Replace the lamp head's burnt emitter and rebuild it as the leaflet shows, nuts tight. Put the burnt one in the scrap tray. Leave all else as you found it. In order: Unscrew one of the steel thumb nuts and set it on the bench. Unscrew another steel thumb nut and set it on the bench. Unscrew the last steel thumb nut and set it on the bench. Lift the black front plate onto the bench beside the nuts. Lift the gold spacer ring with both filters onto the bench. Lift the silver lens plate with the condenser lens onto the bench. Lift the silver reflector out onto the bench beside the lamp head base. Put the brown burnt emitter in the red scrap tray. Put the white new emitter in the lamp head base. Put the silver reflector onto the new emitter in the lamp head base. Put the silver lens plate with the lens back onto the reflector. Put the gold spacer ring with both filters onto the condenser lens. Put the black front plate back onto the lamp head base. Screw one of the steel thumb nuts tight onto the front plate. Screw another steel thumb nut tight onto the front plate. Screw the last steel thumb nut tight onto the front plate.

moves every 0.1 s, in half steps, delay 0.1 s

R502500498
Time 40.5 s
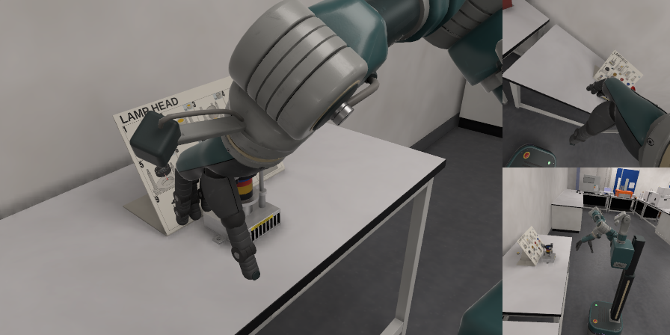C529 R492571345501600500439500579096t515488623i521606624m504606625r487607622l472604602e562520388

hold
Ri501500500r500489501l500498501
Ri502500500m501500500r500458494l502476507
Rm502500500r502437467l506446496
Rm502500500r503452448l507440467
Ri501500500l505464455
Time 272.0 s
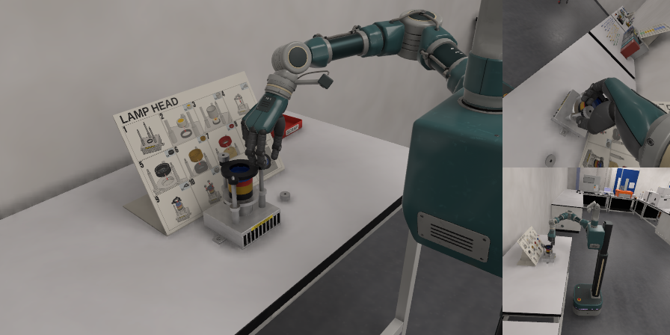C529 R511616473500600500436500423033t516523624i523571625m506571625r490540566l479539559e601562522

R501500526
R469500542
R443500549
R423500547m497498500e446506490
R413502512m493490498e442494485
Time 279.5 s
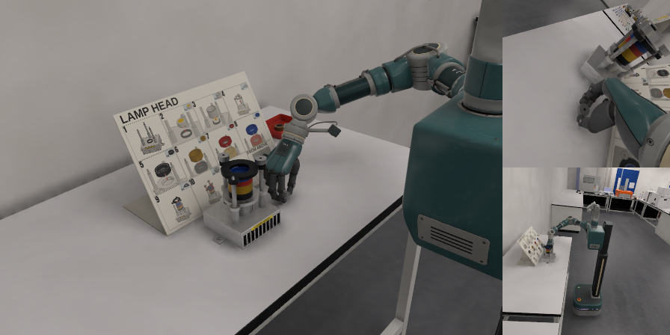C529 R519656500500600500438500421022t515526624i524562626m507563625r491540566l479539560e609582525

Rt500501500i500497499m499500500
Rt501509498i499494499m499498498l500500499
Rt501515496i499492498m499496497r500500497l500500497
Rt501512497i499494498m500496498l501500497
Rt501513497i499492498m500495499r499500497
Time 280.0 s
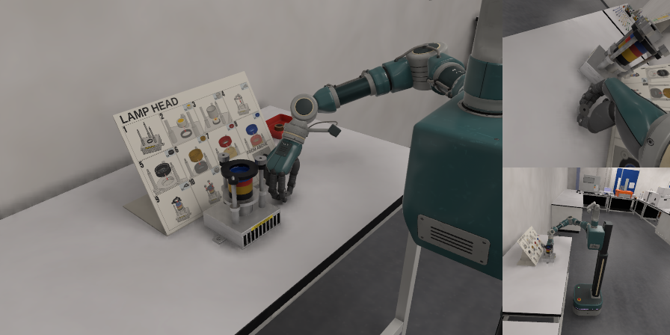C529 R519656500500600500438500421019t515527624i524561625m506561624r491540564l479539558e609582525

Ri498492498r499500497l501501498
Rl500500498
Rt502513497m500495498r500500497l500500498
Ri499491497r500501497l500500498
hold
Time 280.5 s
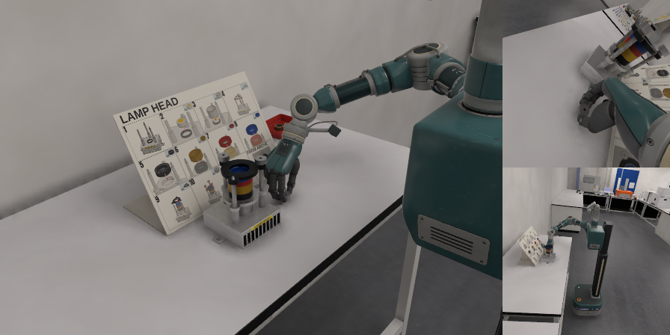C529 R519656500500600500438500421019t514527624i524561626m506560625r490540560l479540554e609582525

Rt502514496r500501498l500501498
R500498498t503515496i498491497r500501498l500501498
R500478496502496500500m500495497
R500452496502492500500r500501499l500501499
R500420496500478500500e494468499
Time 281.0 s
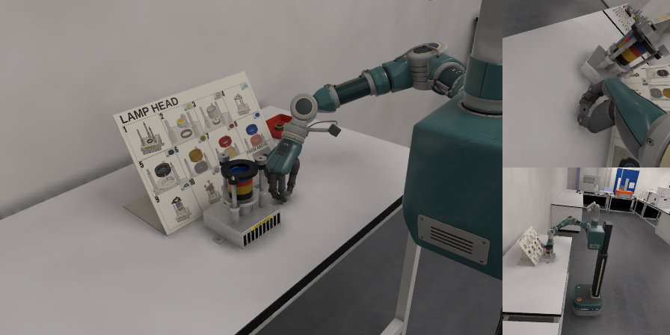C529 R519654500500600501440501420018t515527624i524561626m506560624r490542557l478541552e609580525

R500400498500466500500e484462498
R495390493500454500500t502516496i498490497r500501499e469462496
R490392483500448500500t502518495i498489496m499494498e457466493
R480400470500442500500e434466488
R471406457500438500500e419466481
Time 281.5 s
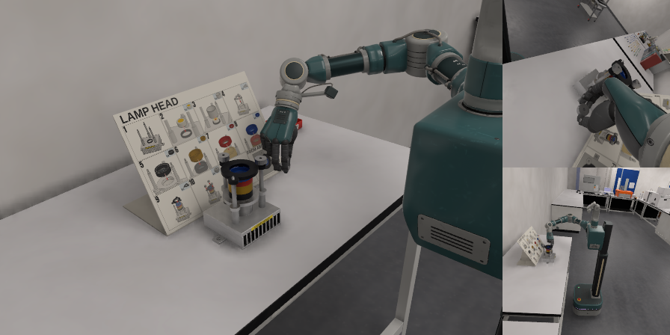C529 R518629498499600500470500405018t515527624i524561626m506560624r490543556l478542551e601571523

R459416442500434500500e400468472
R452428431502432498500e389472461
R446438422502432498500e377474448
R442446416500432500500e380480438
R441452414500436500500e385482427
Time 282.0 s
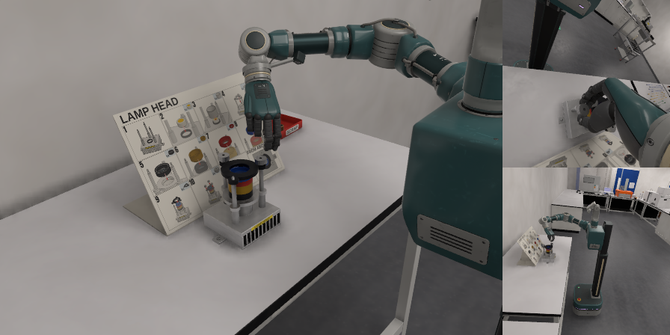C529 R507610483500600500528500404018t515527624i524561626m506560625r490543556l478542551e573564513

R442458416500440500500e387482417
R446472422502448500500
R454492431502458500500
R463520446500468500500
R473542461500474500500
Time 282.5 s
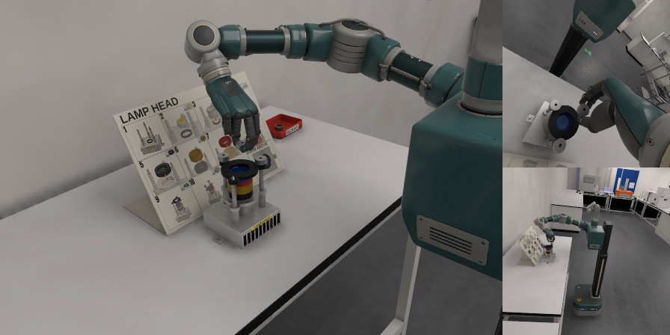C529 R493603464500600500568500426018t515527624i524561626m506560625r490543556l478542551e551562494

R485554476500482500500e470524471
R494550487502490502500
R499532494500496502500
hold
R500500498500500500500
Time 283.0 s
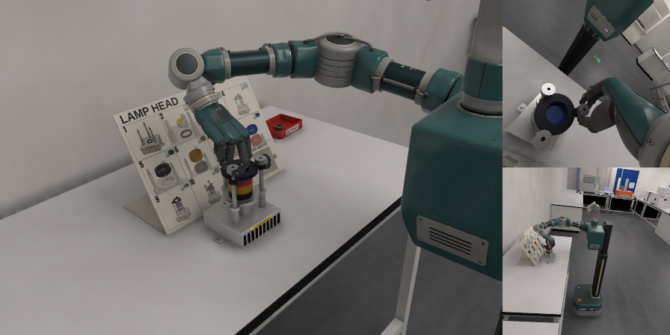C529 R490614460500600500576500435018t515527624i524561626m506560625r490543556l478542551e547567491

R502498498
hold
R502502498
R502508498
R502512498500508500500
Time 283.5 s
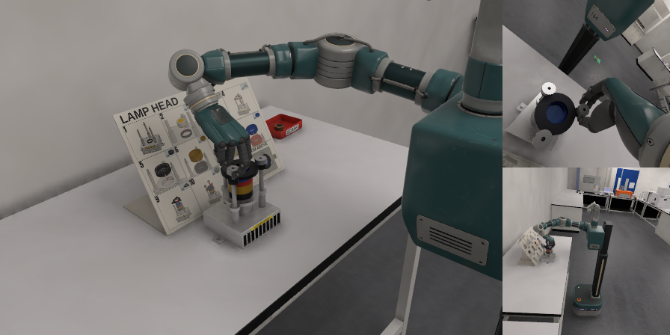C529 R490615460500600500576500435018t515527624i524561626m506560625r490543556l478542551e547567491

R500508498500528500500
R500502498500554500500
R502500498500582500500e551496556
R500500498500600500500t504519495i497489496m500495498
R500500498500608500500e581486569
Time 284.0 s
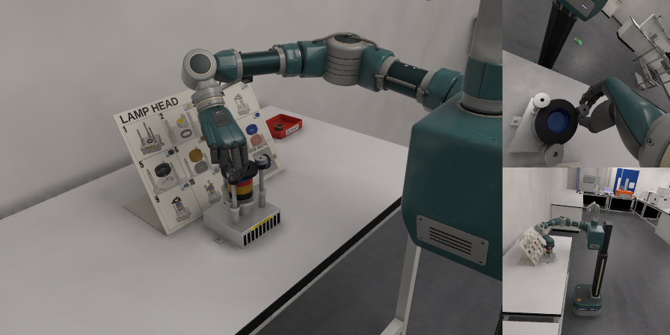C529 R489616459500600501533501406018t514527624i524560625m506560625r490543556l478542551e556567501

R500500498498608500500e584480562
R500500498498608500500
R500500498498598502500e571454534
R502500498500578502500
R502498496500552500500
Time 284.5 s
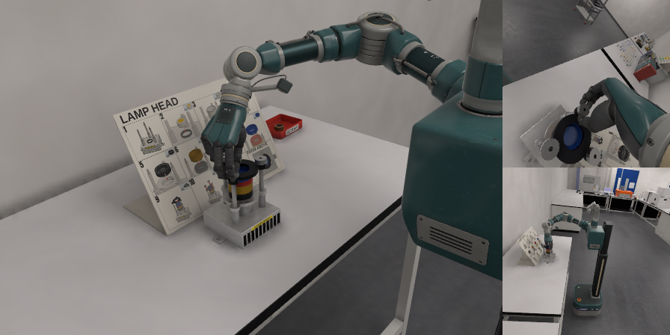C529 R489616460500600500450500413018t514528624i523561625m506560625r490543556l478542551e574558512

R502496496500526500500
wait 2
Rt504515496i499490497m500496498
R502498496t502506499i500496499m500498499
Rt500499500i500501500m500501500
Rt500499500i499501500m500501500
Rt500499500i499502500m500502500
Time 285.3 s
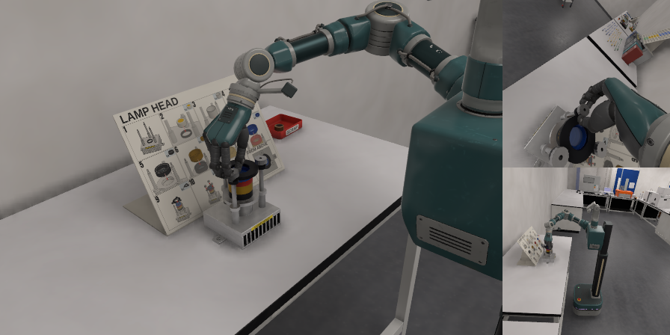C529 R489616460500600500441500420021t513526624i524562626m506562625r490543556l478542551e576555512

R503500496t501498500i500502500m500502500
R521498491t501496500i500506500m500506500r500500501l500500501
R541496487t502494500i500507500m500507500r500498504l501498503
R547496492t501498500m501506500r500499503l501497504e536486512
R535500506t501501500r500498506l501498506
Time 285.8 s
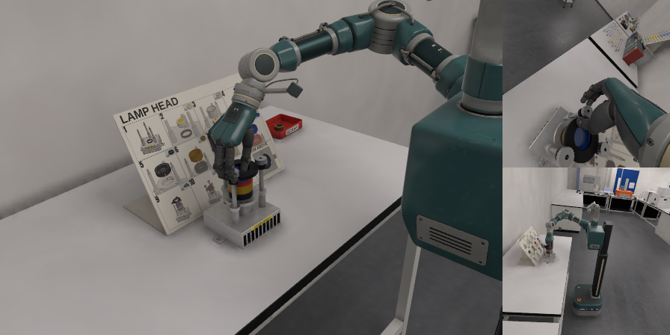C529 R495615458500600500441500419034t514521624i523569626m506569625r490542558l478540553e581554513

R499500526m500501500
R465502540r500500504
R439502546r500500502l500500502
R425502543m498492499r500500502e456520485
R432502502m498488498e449502474
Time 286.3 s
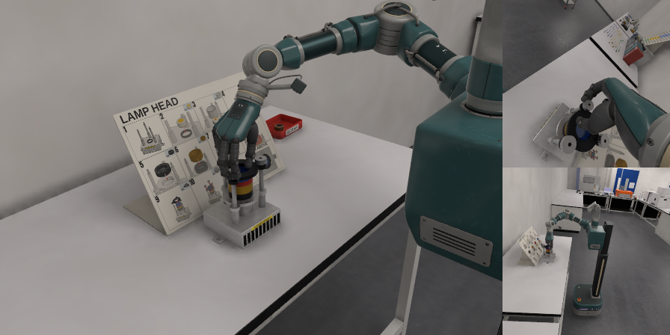C529 R490615464500600500442500418040t515522624i526578626m507576626r490540564l479539559e577558513

R455502447i498491498m500497499r500500501e448488466
R512498412i500498499e482474480
R561496422m500502500e527468503
R588496477e562480527
R583498522t516508501e571500536
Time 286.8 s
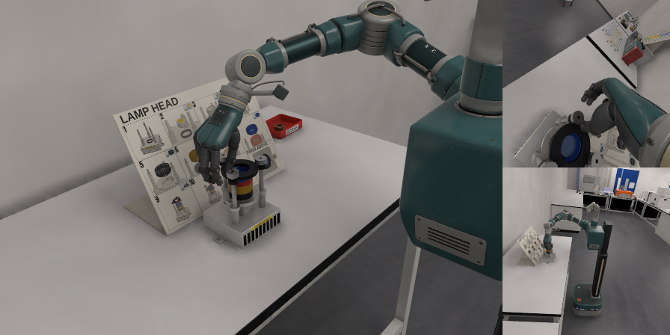C529 R489616455500600501441501419043t503512624i523570625m506571625r490540566l479539559e577553511

R529498555t509508499e541516525
R475504559t502502499e499526508
R437504550t499500500e465528494
R423504543m498493499e456524487
R432504500m498488498e447512476
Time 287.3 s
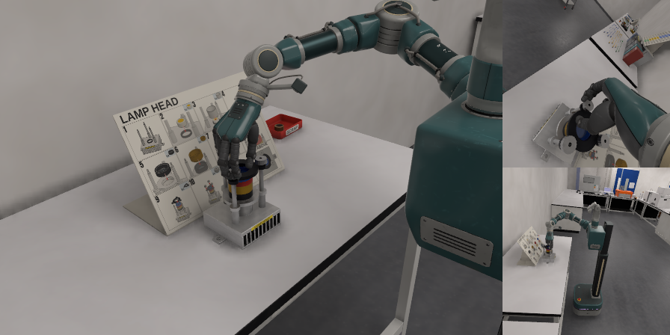C529 R490615464500600500442500418039t516523624i526578626m507576626r490540566l479539559e577557513

R457500447i498492499m499497499e450490468
R512496414i500498500e483470480
R561496424i500500501m500501500
R588498477
R583498522t516508501
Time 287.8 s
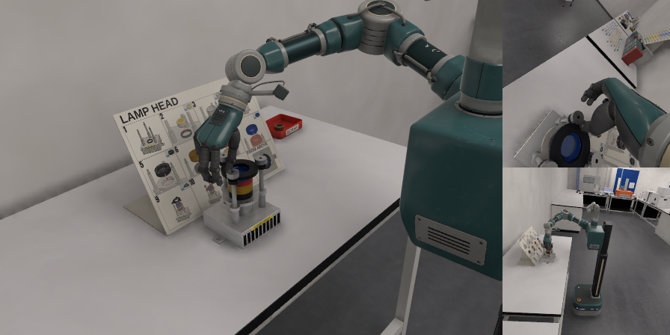C529 R489616455500600501441501419043t503513624i524570626m506570625r490540566l479539559e577553511

R529498555t508508500e541514525
R475504559t501502500e499522508
R437504550e467526494
R423506543m498494500e454524485
R432506502t499499500i499497499m498489498e447510474
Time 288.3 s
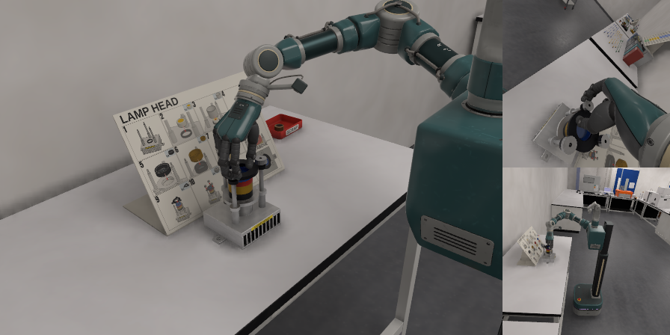C529 R490615464500600500442500419038t516524624i526578627m507576626r490540566l479539559e577557512

R455500447i498492498m499497499e448494468
R510496414i500498499m499500500e482476482
R561496422m500501501e527466503
R588498479i500501500e564478527
R585498524t517507501e573498536
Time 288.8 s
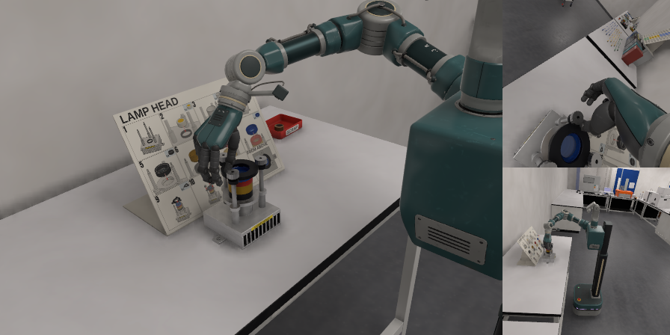C529 R489616455500600501441501419043t500513623i524570625m506571626r490540566l479539559e577552511

R531498555t511509500e544516527
R475504559t502502500e499528510
R437504550t499500500e465530494
R423504545m498494498e454524485
R434506500m498489497e449510476
